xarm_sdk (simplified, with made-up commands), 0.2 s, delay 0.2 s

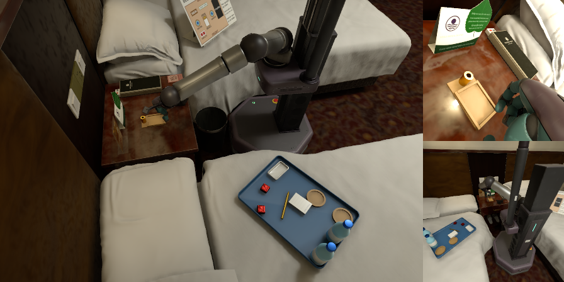R 638 230 645, 0 -1 -100, 50 -86 1, 21, tips 17 21 107, 17 71 108, 6 44 74, -10 40 66, -22 39 60. Base. Camera 476 1063 1546, -5 -59 -80, -100 9 -1
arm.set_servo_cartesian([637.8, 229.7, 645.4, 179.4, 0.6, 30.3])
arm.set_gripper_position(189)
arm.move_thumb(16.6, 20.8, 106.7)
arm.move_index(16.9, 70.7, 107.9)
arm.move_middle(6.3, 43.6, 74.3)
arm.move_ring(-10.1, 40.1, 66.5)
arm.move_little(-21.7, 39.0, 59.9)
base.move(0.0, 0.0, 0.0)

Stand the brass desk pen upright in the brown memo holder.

arm.set_servo_cartesian([592.8, 276.4, 649.9, 179.2, 1.3, 50.7])
arm.set_gripper_position(137)
arm.move_thumb(16.6, 23.8, 106.3)
arm.move_index(17.2, 64.8, 107.5)
arm.move_middle(6.6, 43.6, 74.5)
arm.move_ring(-10.2, 40.5, 66.3)
arm.move_little(-21.1, 39.1, 59.3)
